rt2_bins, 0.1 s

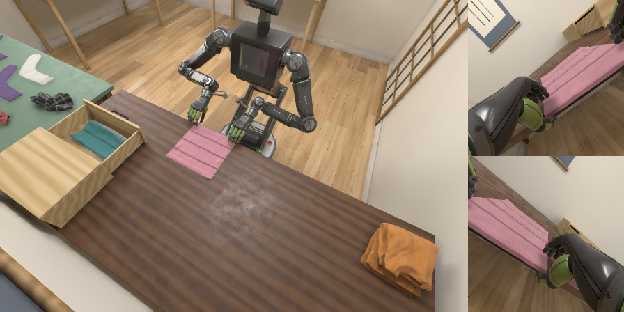R 440 -139 16, 48 3 -88, 88 4 48, 45, tips 15 17 124, 21 77 125, 4 77 125, -13 77 121, -28 79 109. L 438 86 17, 48 -5 -87, -87 9 -48, 45, tips 15 -17 124, 21 -76 125, 4 -77 125, -13 -77 122, -27 -80 109. Base. Camera 1072 392 886, -51 -24 -83, -49 87 5

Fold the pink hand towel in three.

0 127 128 127 129 120 127 136 128 128 128 128 128 128 128 128 128 128 128 128 128 128 128 128 128 127 127 119 127 135 128 128 128 128 128 128 128 128 128 128 128 128 128 128 128 128 128 128
